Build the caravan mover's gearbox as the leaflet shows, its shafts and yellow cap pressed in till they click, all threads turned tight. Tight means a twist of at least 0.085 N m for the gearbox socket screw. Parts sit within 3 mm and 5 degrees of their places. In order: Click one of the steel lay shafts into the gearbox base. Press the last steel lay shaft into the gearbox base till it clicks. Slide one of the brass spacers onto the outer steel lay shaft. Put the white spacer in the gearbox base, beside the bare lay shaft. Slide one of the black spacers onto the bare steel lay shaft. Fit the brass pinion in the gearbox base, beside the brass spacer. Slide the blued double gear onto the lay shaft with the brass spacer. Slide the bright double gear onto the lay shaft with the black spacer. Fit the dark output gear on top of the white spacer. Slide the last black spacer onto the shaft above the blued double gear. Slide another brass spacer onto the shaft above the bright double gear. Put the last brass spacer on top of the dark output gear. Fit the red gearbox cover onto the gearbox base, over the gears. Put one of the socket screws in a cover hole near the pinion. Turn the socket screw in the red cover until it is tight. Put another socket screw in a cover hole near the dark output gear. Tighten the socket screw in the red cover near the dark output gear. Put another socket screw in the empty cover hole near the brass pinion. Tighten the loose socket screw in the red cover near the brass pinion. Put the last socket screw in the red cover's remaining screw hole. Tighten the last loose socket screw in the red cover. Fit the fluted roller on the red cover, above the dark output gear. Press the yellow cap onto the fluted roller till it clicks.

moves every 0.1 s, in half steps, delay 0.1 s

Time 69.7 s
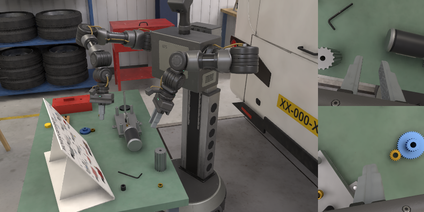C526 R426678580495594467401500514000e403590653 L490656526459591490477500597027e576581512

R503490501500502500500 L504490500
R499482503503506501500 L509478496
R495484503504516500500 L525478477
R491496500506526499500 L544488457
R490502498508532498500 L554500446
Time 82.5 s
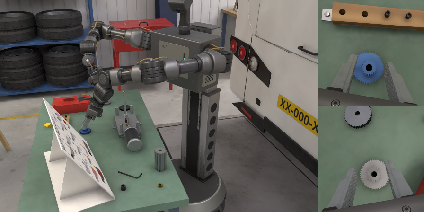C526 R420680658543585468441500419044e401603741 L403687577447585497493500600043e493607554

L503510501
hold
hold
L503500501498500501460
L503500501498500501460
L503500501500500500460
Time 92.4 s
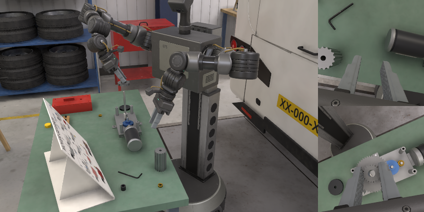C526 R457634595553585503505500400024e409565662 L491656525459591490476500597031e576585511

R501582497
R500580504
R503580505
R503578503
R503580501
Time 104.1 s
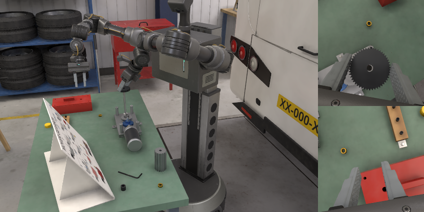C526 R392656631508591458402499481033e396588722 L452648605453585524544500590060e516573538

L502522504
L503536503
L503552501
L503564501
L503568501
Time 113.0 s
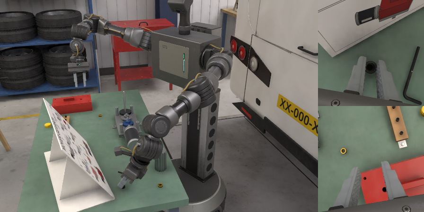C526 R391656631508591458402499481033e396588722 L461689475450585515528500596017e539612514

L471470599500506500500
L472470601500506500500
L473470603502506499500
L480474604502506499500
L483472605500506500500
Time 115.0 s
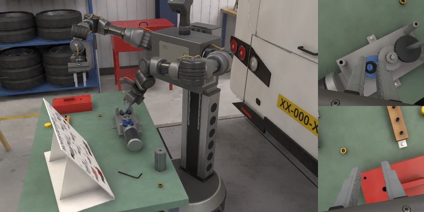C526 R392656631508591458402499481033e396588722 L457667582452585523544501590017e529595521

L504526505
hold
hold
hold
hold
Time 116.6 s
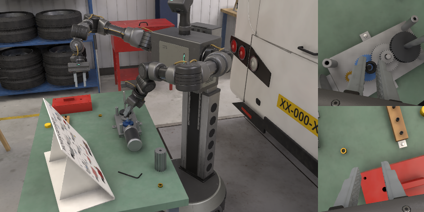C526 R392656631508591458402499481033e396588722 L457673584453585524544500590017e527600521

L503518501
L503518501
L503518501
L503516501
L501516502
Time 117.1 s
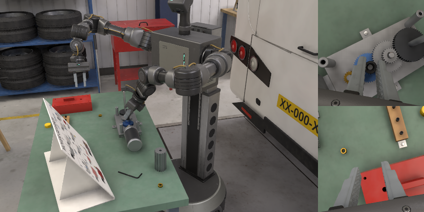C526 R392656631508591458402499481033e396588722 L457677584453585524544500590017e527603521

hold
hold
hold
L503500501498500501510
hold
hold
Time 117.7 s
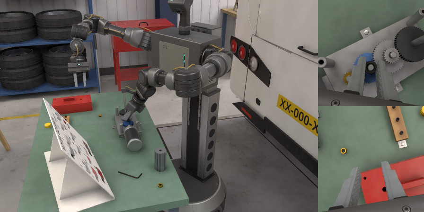C526 R392656631508591458402499481033e396588722 L457679584453585523544500590019e527605521

hold
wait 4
L503482501e504484498
L505462496502500499500e510464498
L513450472502498499500e532460488
L524452443500494500512
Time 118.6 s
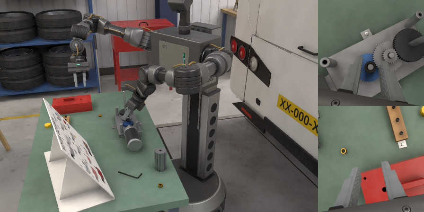C526 R391656631508591458402499481033e396588722 L457675584453585523544500590027e527601521

L533466414500492500500
L541484397500492500500
L541494393500490500500
L539494394500490500500
L540492396500490500500
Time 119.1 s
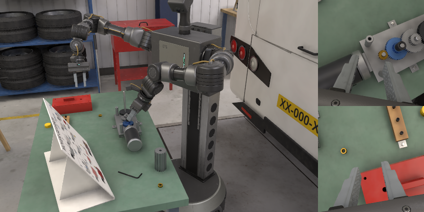C526 R392656630508591458402499481033e396588722 L466667561451585520538500593039e549597512

L542492395500490500500e584502485
L541494393498490501500e575498492
L541494393498490501500
L541494393500490500500
L541492393500490500500
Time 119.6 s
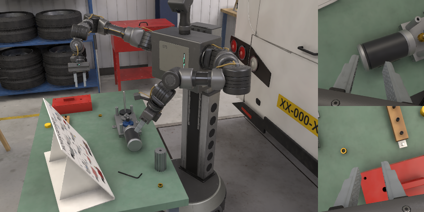C526 R392656631508591458402499481033e396588722 L476665532449585516529500596039e572598509

L540494396500490500500
L540494396499490498500
L540494396499488498500
L539492394498488501500e514496502
L541496393498490501500e507496501
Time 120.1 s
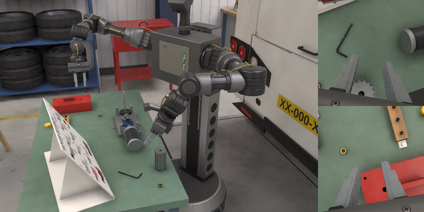C526 R392656631507591458402499481033e396588722 L487663504448585511520499598039e585599509

L541504397498490501500e496500500
L534528412500492500500e488512497
L525554431500494500500e482522495
L516574459
L509580482497496499500
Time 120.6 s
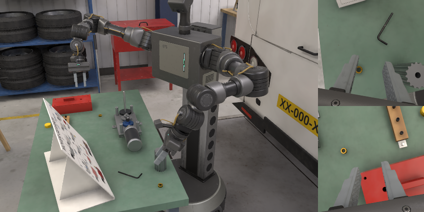C526 R392656631507591458402499481033e396588722 L496668478447585507512499599039e586600509

L505570496
L503550501
L502528504
hold
hold
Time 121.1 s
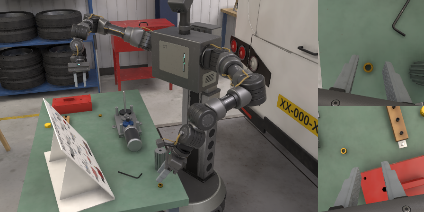C526 R392656631507591458402499481033e396588722 L497683476448585506511500599039e585608508

hold
hold
L501512502
L501526502
L501536502
L501536502
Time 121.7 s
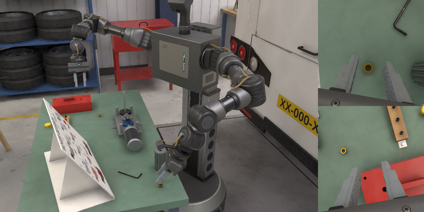C526 R392656631508591458402499481033e396588722 L497686476448585506511500599039e584609508

L502528504
L502520504
hold
hold
L501500502500500500461
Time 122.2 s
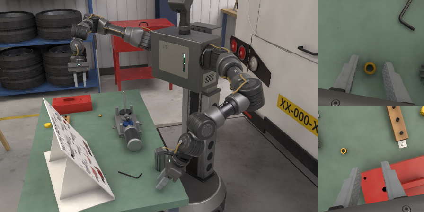C526 R392656631507591458402499481033e396588722 L497692476447585506511500599039e583612508

hold
hold
hold
hold
hold
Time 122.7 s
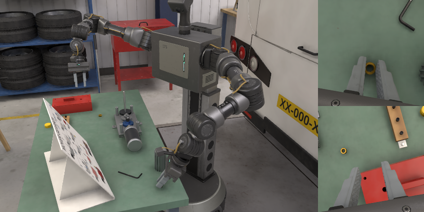C526 R392656631508591458402499481033e396588722 L497692476448585506511500599016e583612508

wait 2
L503484501
L503464501
L502438504
L502420504
L499412507
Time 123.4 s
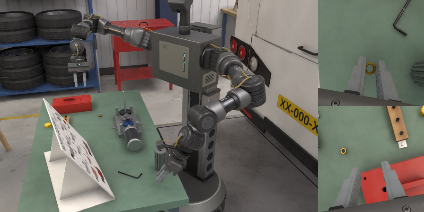C526 R392656631508591458402499481033e396588722 L497682476447585505511500599016e585609508

L495416518
L486428542500498500500
L478444567500494500500
L472470588502492499500e501482502
L468490597502492499500
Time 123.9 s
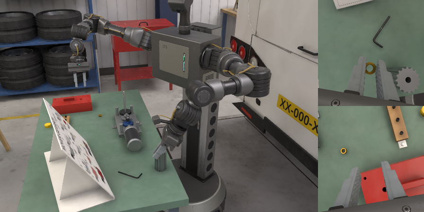C526 R392656631508591458402499481033e396588722 L493663486447585504507500600016e588600509

L465502600500492500500
L464506603501492502500
L466508602501492502500
L466506602500492500500
L466506602500494500500
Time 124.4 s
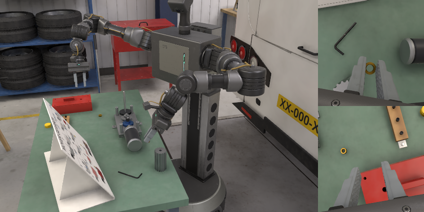C526 R392656631508591458402499481033e396588722 L483664513447585499499500600016e583599509

L466506602502492499500e428488501
L466506602502492499500e418480505
L466504602500492500500
L466506602500492500500
L466506602500492500500
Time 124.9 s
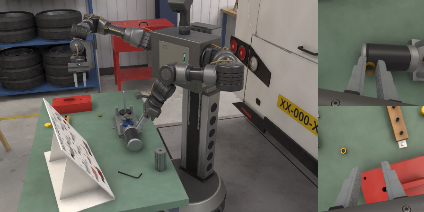C526 R392656631507591458402499481033e396588722 L474665540447585496492500600016e564595510

L466506602500492500500
L466504602500492500500
L466506602500490500500e375472562
L466506602500490500500
L466506602500492500500
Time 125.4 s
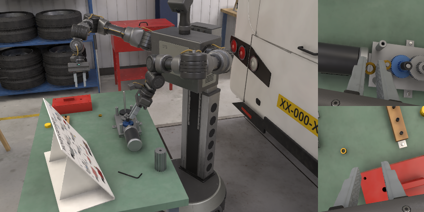C526 R392656631507591458402499481033e396588722 L464667566448585492484500599016e532588521

L466506602500492500500e393468598
L468508598500492500500e406462605
L473514590500492500500e420480599
L482524561500494500500
L492532530
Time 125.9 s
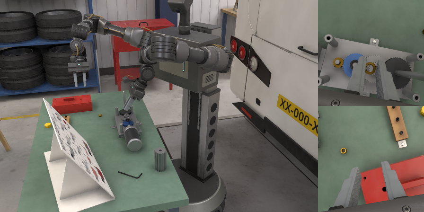C526 R391656631508591458402499481033e396588722 L455670591449585488477500597016e504580547

L499522507
hold
L504502500
hold
hold
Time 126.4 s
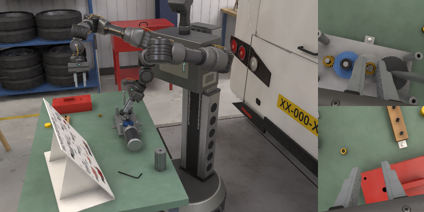C526 R392656631507591458402499481033e396588722 L454673593449585488477500597016e500583551

hold
L503506501
L503512503
L502514504
L501514502
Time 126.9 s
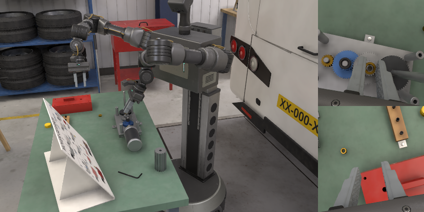C526 R392656631508591458402499481033e396588722 L454675593449585488477500597016e499584551

L503514501
L503512501
L503508501
hold
hold
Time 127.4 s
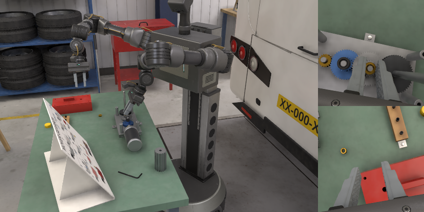C526 R392656631508591458402499481033e396588722 L454677593449585488477500597016e499587551

hold
L503500501500500500510
hold
hold
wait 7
R504492500499500498500 L505488497
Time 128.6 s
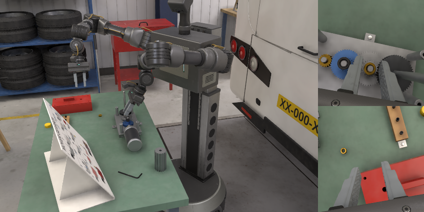C526 R392656631508591458402499481033e396588722 L454677593449585488477500597026e499587551

R511488495 L510474489
R529510487497498499500 L523470463
R548538475495498498506 L536472435501500497500
R558558469493498499500 L545472417502500495500
R564562466491496500500e487526471 L549470411502500495500e596484416
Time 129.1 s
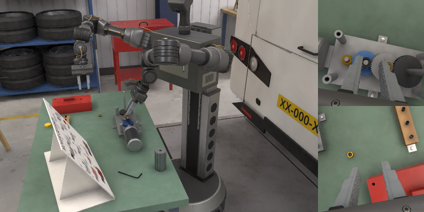C526 R398660627509589456402501480038e396589720 L460671583450586488477500597026e506582543

R566564467490496498500e487528466 L550470413e604486419
R565564470490496498500 L550470413500500496500
R557564471492496497500 L550470413500500496500
R548562475493498499500 L547470412502498495500
R531552486 L547470412
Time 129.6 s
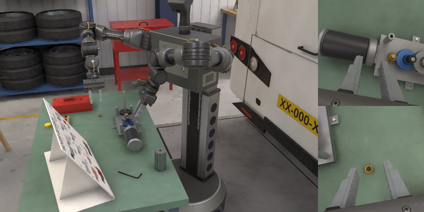C526 R414677618513586450403501477039e392598712 L473662559453588489477500597026e534579523

R514538496497500499500 L547470412500500496500e613502463
R504520500 L550470413500500496500
L548470414500500496500
L547472416500500496500
L543482423500500496500
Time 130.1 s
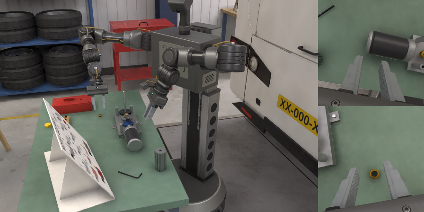C526 R417683617513585449403500477039e391604709 L485654535457590490477500597026e565579514

L530502446
L516522473
L506520493
hold
L501502502
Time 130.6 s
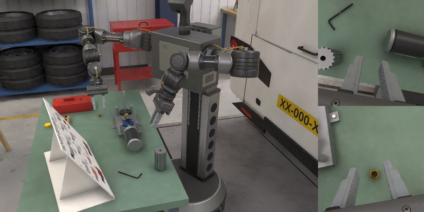C526 R417683617513585449403501477039e391604709 L490655525458590490477500597026e577584512

hold
R503502501
R501514502
R501526502
R502536504
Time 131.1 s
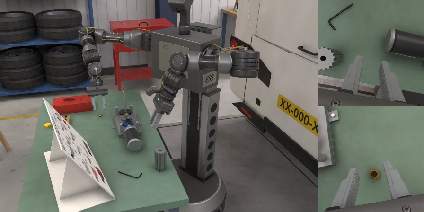C526 R417685617513585449403501477039e391604709 L490656525458590490476500597026e576584512

R502538504
R502530504e498514492
R503518501e498506490 Le492496502
hold
hold
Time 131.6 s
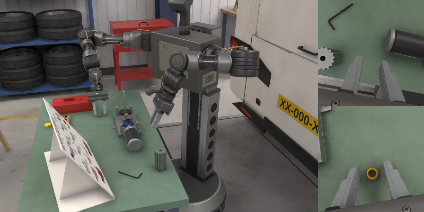C526 R417692617513585449403501477039e391608708 L490656525459590490476500597026e576583512

R501502502
R500502500500500500461
hold
R503500501
hold
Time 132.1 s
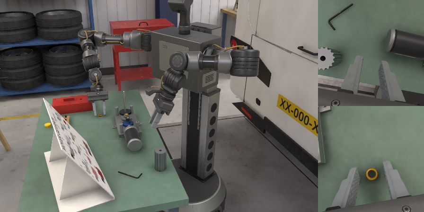C526 R417692617513585449403501477031e391609708 L490656525458590490477500597026e576583512

hold
hold
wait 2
R501484502
R501466502
R503444501
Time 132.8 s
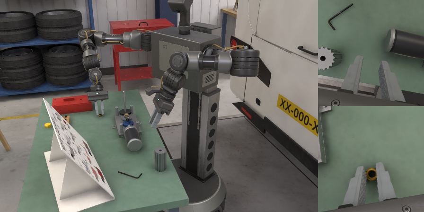C526 R417691617513585449403501476017e391608708 L490656525458590490476500597026e576583512

R508426498500498500500
R518416496500492500500
R529416491500488500500e506444484
R545418483500482500500
R561424479501476502500
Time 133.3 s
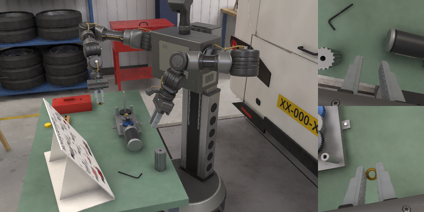C526 R420672616515585449404500472017e392596709 L490656525458590490476500597026e576583512

R573432473500472500500
R580438472500468500500
R583440470500468500500
R581440471500468500500e516450435
R580444472500468500500e518454439
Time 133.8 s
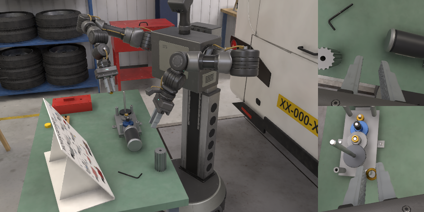C526 R439653609527585455414500449017e394583696 L490656525458590490476500597026e576583512

R572454475499470498500e518466443
R552484483499480498500
R528512489500488500500
R510518498
hold
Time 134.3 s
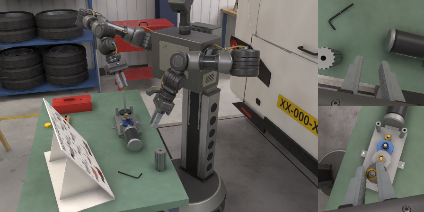C526 R454646603536585462428500431017e398575684 L491656525458590490476500597026e576583512

R502502504
hold
hold
hold
R501508502
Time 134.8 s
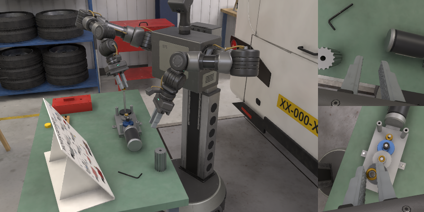C526 R454646603536585462428500431017e398576683 L490656525458590490476500597026e576583512

R501516502
R502520504
R501522502
R501534502
R501548502
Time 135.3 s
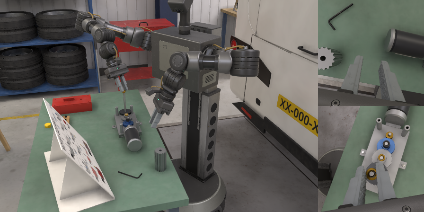C526 R454651603536585462428500431017e397578682 L490656525458590490476500597026e576583512

R503558501
R503564501e490544483
R501568502e491546485
R501566502e491546486
R501562502
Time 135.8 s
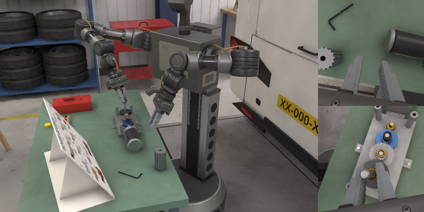C526 R454667603536585462428500431017e394589679 L490656525458590490476500597026e576583512

R503552501
R501538502
R501522502
R501510502
hold
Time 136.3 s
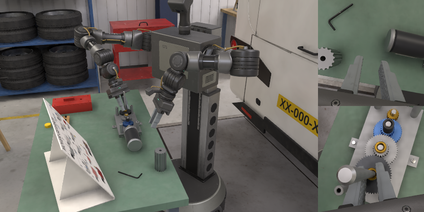C526 R454678603536585462428500431016e393598676 L490656525458590490476500597026e576583512

hold
hold
R503500501500500500510
hold
hold
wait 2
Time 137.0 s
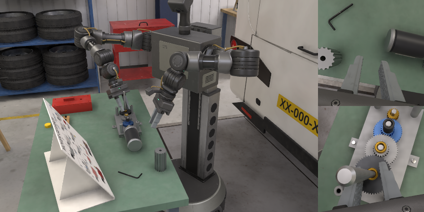C526 R454678603536585462428500431026e393598676 L490656525458590490476500597026e576583512

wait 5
R501482502
R501462502
R501436502
R503418501e508440516
R503410501e512436516
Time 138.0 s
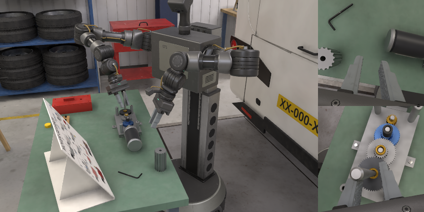C526 R454670603536585462428500431026e394592678 L490656525458590490476500597026e576583512

R502410504500502500500e516438519
R492412510503510501500e516438530
R483422521503518503507
R474446530506528504500
R468476537509534505500
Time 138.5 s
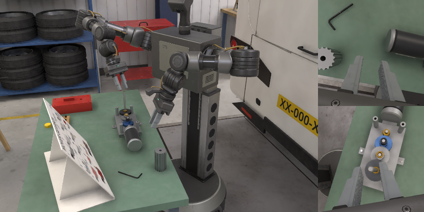C526 R452646605533586461423500436026e398575686 L490656525458590490477500597026e576583512

R465498538509538505500
R465510538509538505500
R462516537509538505500
R461516536511536504500e505490515
R460516536511538504500
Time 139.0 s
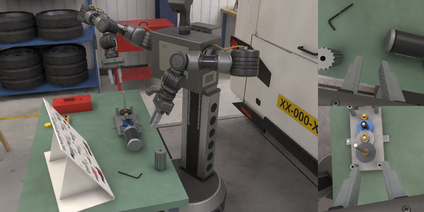C526 R442645615516590459406501465033e399570695 L490656525458590490477500597026e576583512

R459516535511538504500
R458516533510538502500
R455516532510536502500
R453516531511536499500
R452516529511538499500
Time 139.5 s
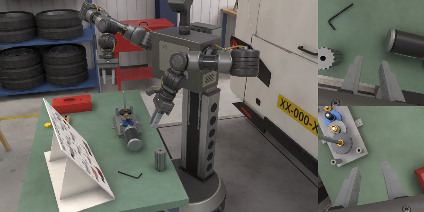C526 R430649623500594465400500500033e400569699 L490656525458590490476500597026e576583512

R454516528511538499500e499500503
R451514527511538499500
R447514524510538498500
R447516524510536498500
R445516523510536498500
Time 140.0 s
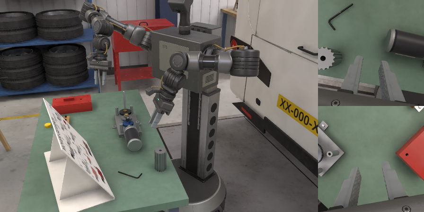C526 R417652630492597476406501534033e399570702 L491656525458590490476500597026e576583512

R444516522509538496500
R443516520508538494500
R443516520508538494500e495510494
R440514517506538495500
R439514515506536495500
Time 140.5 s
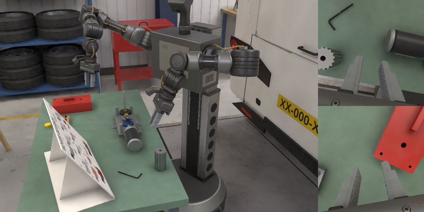C526 R401657635490599488424501565033e398573703 L490656525458590490476500597026e576583512

R437516516506536495500
R436516514506538495500
R435516512506538493500
R435516512505538491500
R437518512505536491500
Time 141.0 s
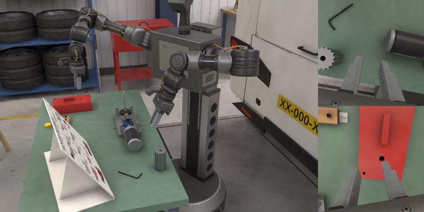C526 R383660639494600496450500587033e396577701 L490656525458590490476500597026e576583512

R441522510504534494500
R460530508503524497500
R478534506501512497500
R493524503500504500500
hold
